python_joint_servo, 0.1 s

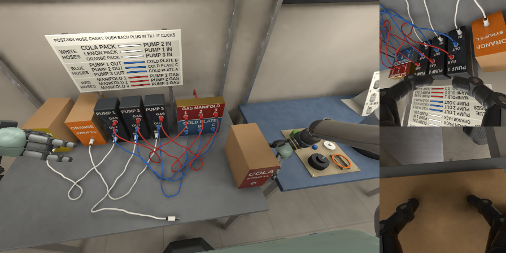R joints 75 61 -123 61 -32 65 -73, 480 -408 58, -1 79 -62, -100 -1 1, 74, tips 0 -47 145, 23 102 129, 0 45 146, -23 103 129. L joints 119 99 -107 123 -61 9 -7, 491 389 333, 54 -39 -75, 58 82 0, 25, tips 0 22 129, 23 -102 129, 0 -21 131, -23 -103 129. Torso joints 813. Base. Camera 132 -11 738, 66 -9 -74, -13 -99 0
right.servo_j([1.307, 1.060, -2.141, 1.057, -0.559, 1.130, -1.278])
right.gripper.move(0.074)
right.move_thumb(0.000, -0.047, 0.145)
right.move_index(0.023, 0.102, 0.129)
right.move_middle(0.000, 0.045, 0.146)
right.move_ring(-0.023, 0.103, 0.129)
left.servo_j([2.078, 1.736, -1.875, 2.145, -1.056, 0.162, -0.121])
left.gripper.move(0.025)
left.move_thumb(0.000, 0.022, 0.129)
left.move_index(0.023, -0.102, 0.129)
left.move_middle(0.000, -0.021, 0.131)
left.move_ring(-0.023, -0.103, 0.129)
torso.move(0.813)
base.move(0.000, 0.000, 0.000)

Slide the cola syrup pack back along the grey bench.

right.servo_j([1.306, 1.064, -2.126, 1.083, -0.560, 1.106, -1.268])
right.gripper.move(0.075)
right.move_thumb(0.000, -0.048, 0.145)
right.move_index(0.023, 0.103, 0.129)
left.servo_j([2.078, 1.736, -1.875, 2.143, -1.056, 0.163, -0.122])
left.move_thumb(0.000, 0.023, 0.129)
left.move_ring(-0.023, -0.102, 0.129)
